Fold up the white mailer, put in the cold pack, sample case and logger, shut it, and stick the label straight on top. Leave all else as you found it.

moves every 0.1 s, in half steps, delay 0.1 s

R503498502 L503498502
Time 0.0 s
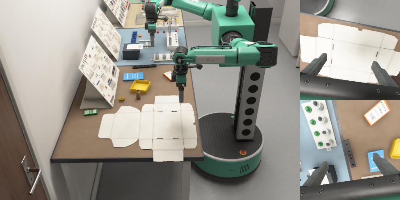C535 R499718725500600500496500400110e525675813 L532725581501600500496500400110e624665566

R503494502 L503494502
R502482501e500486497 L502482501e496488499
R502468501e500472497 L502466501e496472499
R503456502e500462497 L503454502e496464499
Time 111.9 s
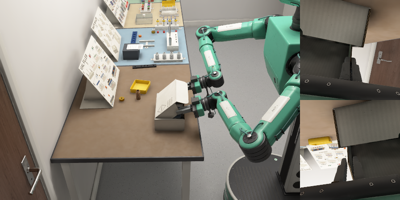C535 R533738616405531507492499400015e579700701 L526738564405532505496502400002e594709471

R585480495502484494500e507492520
R590480492501474488500e512484531
R568452478501470491500e504466525 L502498501
R538424461500470497500e495450511
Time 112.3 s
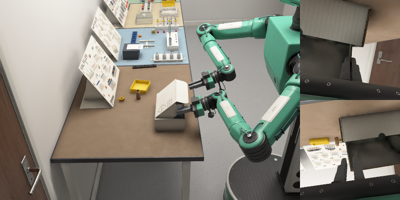C535 R550731613407536491510500400015e580696706 L526738564405532505496502400002e594709471

R497418446500480500500e481446486
R464432441e473456463
R440464444500506500500e471482442
R435500453500518500500e472508430
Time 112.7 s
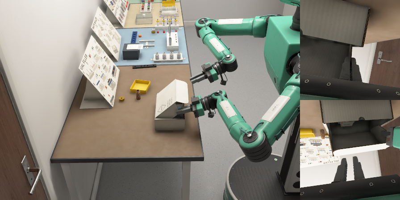C535 R543718601408536485516500401015e575687699 L526738564405532505496502400002e593709471

R452530470500524500500e479528430
R475544484499524502500e487536443
R494534495499516502500
hold
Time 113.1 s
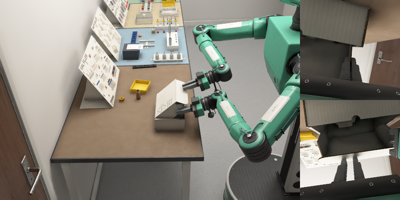C535 R536725596407536499501500400015e572692688 L526738564405531505496502400002e593709471

hold
hold
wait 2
R500500503 L503496500
hold
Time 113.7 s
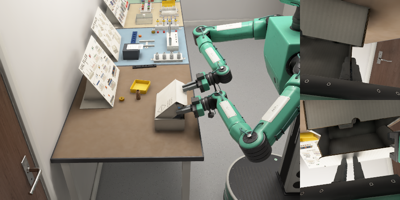C535 R536725596407536500500500400015e572693686 L526738564405531505495502400002e594709471

hold
hold
L503496500500500503513
L506496499
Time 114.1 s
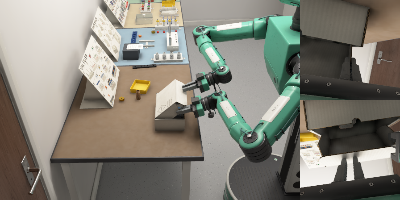C535 R536725596407536500500500400015e572693686 L526738564405531505495501400003e594709471

L510494500500500500500
L519492501500502500500
L536488499497502500500
L548482493496504499500
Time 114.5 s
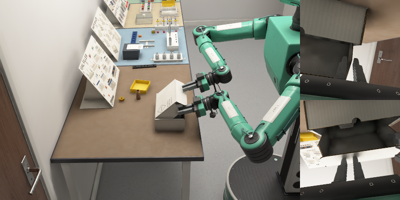C535 R536725596407536500500500400015e572693686 L530737563405531506494501400015e595709469

L525470479500510490500e522460459
R503498502 L493462465505516479500e531428441
L478456459507520473500
L474458461507522470500
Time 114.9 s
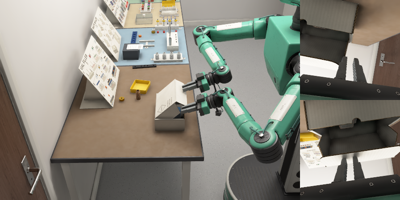C535 R536725596407536500500500400015e572693687 L531730557411543516484504401015e602697458

L463462476508522471500
L451468489507522473500
L444480506506520472500
L440490521507520470500
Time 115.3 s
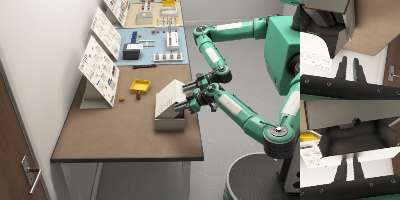C535 R536725596407536500500500400015e572693687 L522724553424557530472513405015e606687453

L439496530508522471500e456468530
L442498529507522473500e450468538
L445500534507520473500
L452504542507520473540
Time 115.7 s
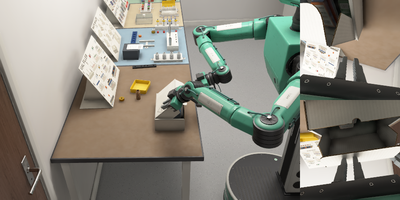C535 R536725596407536500500500400015e572694687 L508723558443569544461525411015e597680459

L463514550507520473540
L475526558507522470540
L487534562508522471540
L496536566507520473540
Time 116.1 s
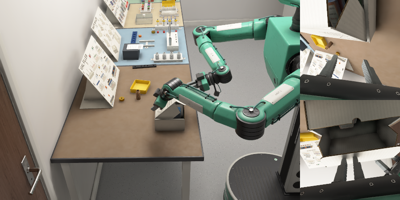C535 R536725596407536500500500400015e572694687 L500727569467576556455539420070e585680471

L507542565507520473523
R502500501 L514544559507520473500
R501502498501502498500 L526548549507520473500e471534560
R501506496500504497500 L536548536506520475500
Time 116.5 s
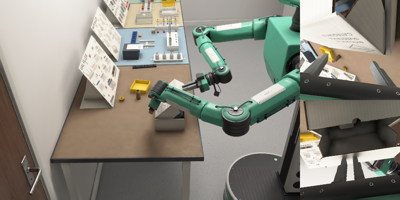C535 R536726596407536500500500400015e572694686 L502738583495577564453555431104e575690487

R499512492500506497500 L529532518506512485500
R494520491500506500500 L515514506506504495500
R490522490500506500500 L507504500498500499500
R488524493 L504504501488500499500
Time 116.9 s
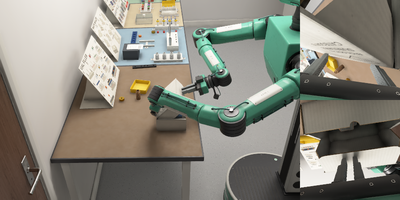C535 R535729595407537504496500400015e572696683 L505743585504574567453560436104e575693490

R488526499500504500500 L503508502480500500500
R490530500e502514494 L503510502474500501500
R498534499e502514497 L504514501468500504500
R506536502e504516498 L506520499463500503500
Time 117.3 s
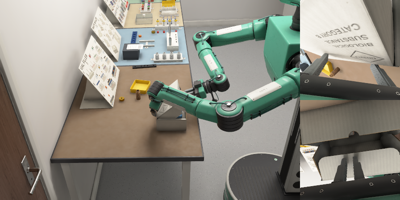C535 R533735594407537506493501400015e572699680 L505744586504583555453550427104e572690493

R510530503 L506522502465502504500
R510524503 L506522502468502504500
R506518502 L503524502472500502500
R505512504 L502524501476498502500
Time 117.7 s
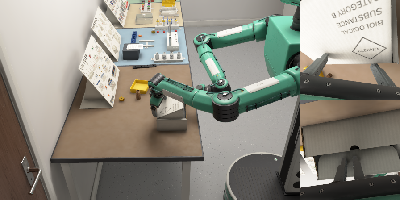C535 R536742593407537506494501400015e573703679 L505746585503593536452533419104e569683500

R510504503 L502524501478498504500
R521494505 L503524500478498504500
R532476528e501488523 L502524501476496502500
R535464550e504478545 L502524501476496502500e487486535
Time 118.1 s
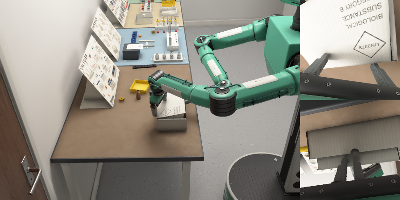C535 R540741595407537506493501400015e574704681 L505749585503598521451520415104e566680507

R528474540e504486535 L502514501485498504500
R513488517 L502508501492498504500
hold
hold
